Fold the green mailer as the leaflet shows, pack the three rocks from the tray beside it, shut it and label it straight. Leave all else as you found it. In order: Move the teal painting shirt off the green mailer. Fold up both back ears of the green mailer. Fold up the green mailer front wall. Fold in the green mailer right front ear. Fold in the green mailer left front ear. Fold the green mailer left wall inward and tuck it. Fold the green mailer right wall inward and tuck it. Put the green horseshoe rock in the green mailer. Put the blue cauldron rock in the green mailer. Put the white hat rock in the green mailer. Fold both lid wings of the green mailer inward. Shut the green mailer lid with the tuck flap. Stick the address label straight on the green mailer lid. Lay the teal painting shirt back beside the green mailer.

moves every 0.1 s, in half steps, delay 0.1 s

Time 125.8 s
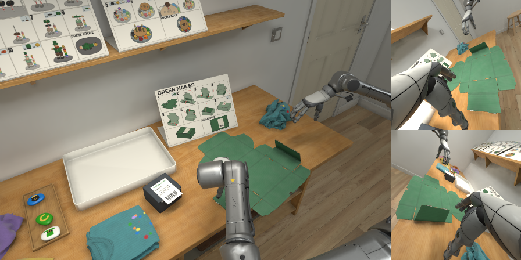C538 R627693514483598496404483479104t509489633i525612635m507613635r489613631e738666490 L523693419505598517470518406104t509510633i525387635m507387635r489387631e529647302

Le530600530
Le534600539
Le539598549
Le544592559
Le547588567
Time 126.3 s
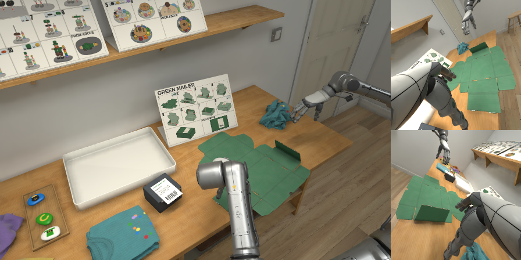C538 R627693514483599496404483479104t509489633i525612635m507613635r489613631e738666490 L523693419506598517470518406104t509510633i525387635m507387635r489387631e538673309

Le535562556
hold
hold
L501498499
hold
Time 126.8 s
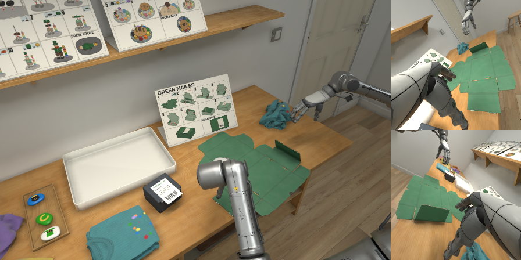C538 R627693514483598496404483479104t509489633i525612635m507613635r489613631e738666490 L523693419505598517470518406104t509510633i525387635m507387635r489387631e545686318

hold
Lt501491503i501494498m500498500
Lt506459505i501484493m499485498r499493498
Lt513423494i503469482m499474494r497481493
Lt518407474i503466474m498461484r494465481
Lt515428466m499468482r494468480
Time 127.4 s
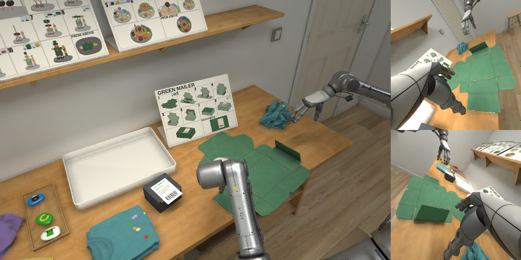C538 R627693514483598496404483479104t509489633i525612635m507613635r489613631e738666490 L523693419505598517470517406083t515471638i526370627m506372633r488378629e545686318

Lt509461474r496484488
Lm500493493r498494494
Lt501497497i501500500m500505504r499499499
Lt499503501i502510509m500550522r501521514
Lt499510499i503518514m500603501r505581516
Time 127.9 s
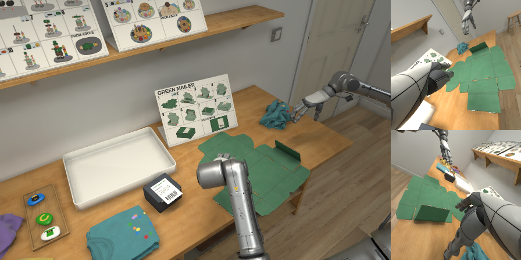C538 R627693514483598496404483479104t509489633i525612635m507613635r489613631e738666490 L523693419505598517470518406038t529399605i528350610m505340615r481348610e545686318

Lt498512498i502525516m501603456r508608475
Lt499510496m501561434r506581439
Lt500505495i501507503
Lt500503497i501502500
Lt500503500m500500495r500500493
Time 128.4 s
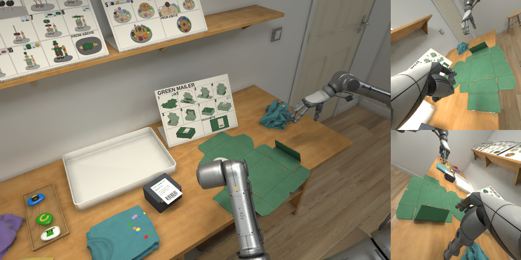C538 R627693514483598496404483479104t509489633i525612635m507613635r489613631e738666490 L523693419505598517470518406000t528412602i531381632m506457575r489461572e545686318

Lt500502500r500499495
Re482532490 Li500497498m500500497
Re466560478 Li500497498r500499498
Re455572472
Re450568471 Lm500500498
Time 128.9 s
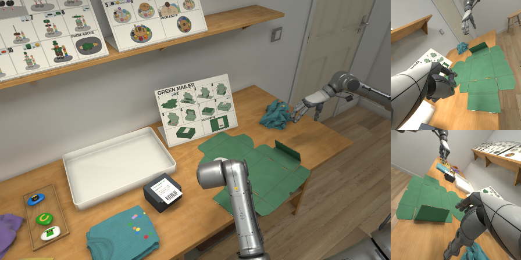C538 R627693514483598496404482479104t509489633i525612635m507613635r489613631e735672487 L523693419505598517470518406000t527415602i530385634m505457571r489460563e545686318

Re443566470
Re448552474
hold
hold
hold
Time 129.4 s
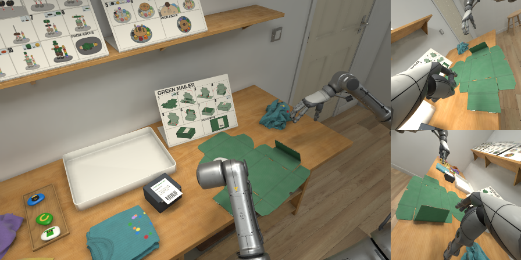C538 R627693514483598496404482479104t509489633i525612635m507613635r489613631e724686481 L523693419505598517470518406000t527415602i530386634m505457570r489460563e545686318

Rt500503501i500502499
Rt504526505i501508497m500508499r500503499
Rt511565501i502525487m499523495r498513496
Rt517594481i503533479m498538487r496523491
Rt517585467i503531476m498537482r494531482
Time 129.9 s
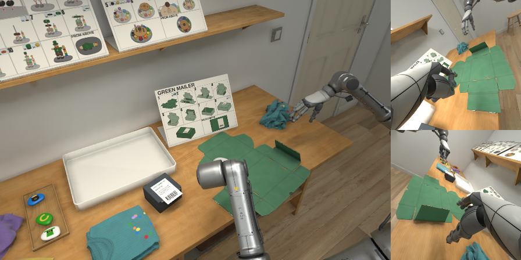C538 R627693514483599496404483479080t515532638i526629627m506629633r488622629e724686481 L523693419505598517470518406000t527415602i530386634m505457570r489460563e545686318

Ri502518484m499524485r494530478
Rm500514488
Rt502508492i501503497m500504496r499504497
Rt500500499i501494506m500479514r500492507
Rt499496500i502485513m500417519r503445525
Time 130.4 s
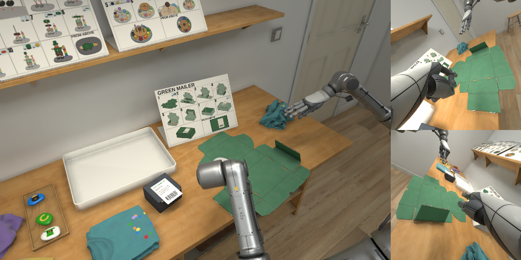C538 R627693514483598496404483479041t530601605i529653608m505663613r481655607e724686481 L523693419505598517470518406000t527415602i530386634m505457570r489460563e545686318

Rt498487499i503478517m501387478r506398499
Rt498485498i502475515m501413439r507402454
Ri501484508m501465441r507446436
Rt499494499i500493502r502488459
Rt500499497i500500499r500499487
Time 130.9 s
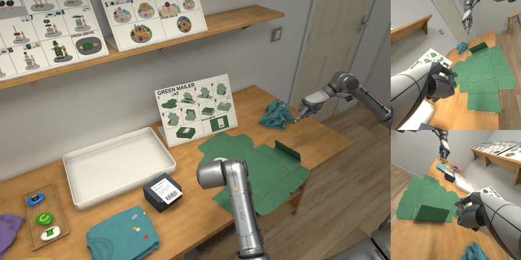C538 R627693514483598496404483479000t527587603i531617633m506543574r489540573e724686481 L523693419505598517470518406000t527415602i530386634m505457570r489460563e545686318

Rt500499499i500503498r500500494
R490516508501494496500i500503498m500500498 L493516510496506502500
R466554526505484488500i501504497r500501497 L476554538489518506500
R443586542508474483500i501504497m500500498 L462584563483528509500
R433598550509470481500i501504497m500500498 L457598571481532512500
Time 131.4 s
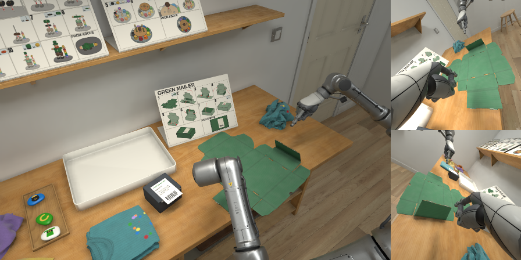C538 R622701517489599497405488471000t527585602i531615634m506544571r489541564e720685483 L520701424504599511462512408000t527415602i530386634m505457570r489460563e543685322

R437596548510468480500i500504497 L458594570481532512500
R443588542512470481500i500504497 L463588564482530514500
R451578536512474484500 L469578555486526512500
R460566526509480487500i501504497 L477568544488522511500
R473554518508486491500i501504497 L484554529492516509500
